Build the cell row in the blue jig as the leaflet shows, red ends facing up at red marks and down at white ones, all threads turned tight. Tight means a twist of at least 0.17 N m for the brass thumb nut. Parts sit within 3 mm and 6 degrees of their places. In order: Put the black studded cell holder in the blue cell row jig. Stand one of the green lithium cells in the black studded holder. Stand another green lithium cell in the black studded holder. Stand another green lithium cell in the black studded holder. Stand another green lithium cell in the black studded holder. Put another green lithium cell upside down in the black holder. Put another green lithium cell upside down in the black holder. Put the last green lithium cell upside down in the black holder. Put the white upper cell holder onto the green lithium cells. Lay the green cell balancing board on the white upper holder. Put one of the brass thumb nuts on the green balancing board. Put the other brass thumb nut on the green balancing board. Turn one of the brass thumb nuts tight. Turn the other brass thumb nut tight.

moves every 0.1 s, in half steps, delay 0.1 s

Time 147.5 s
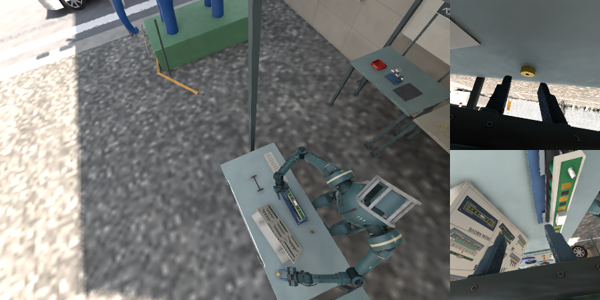C563 R575897325521580443593502536060e618862408 L552927192427568502496500400042e668887193

L484520498498502501500
L488516498
L493512499500500500500
L497508499
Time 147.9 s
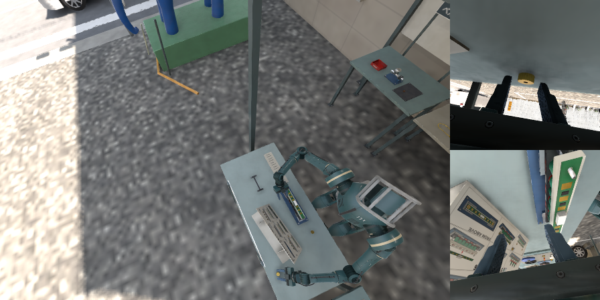C563 R574897325521580443593502536060e618862408 L549931191427568503495499400042e664887196

hold
hold
L500502500500500500473
hold
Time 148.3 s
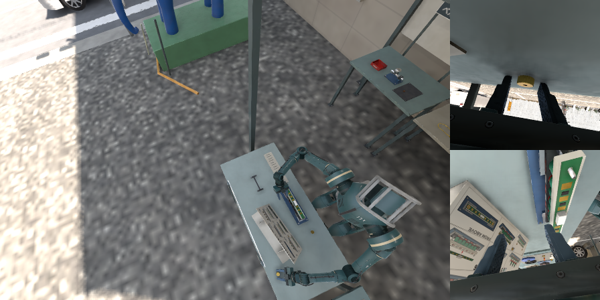C563 R575897325521580443593502536060e618862408 L549932191427568503496499400042e664887197

hold
hold
hold
hold
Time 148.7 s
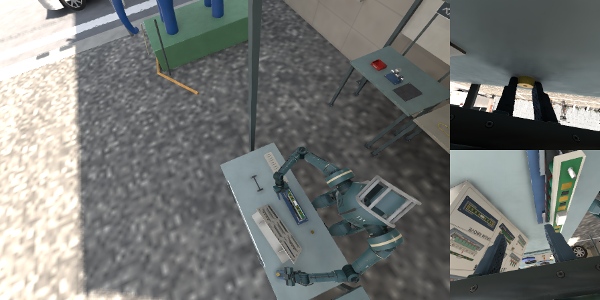C563 R575897325521580443593502536060e618862408 L549932191427568503496499400024e664887197

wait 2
L500472500
L506444499e511482474
L530422498
L558424499
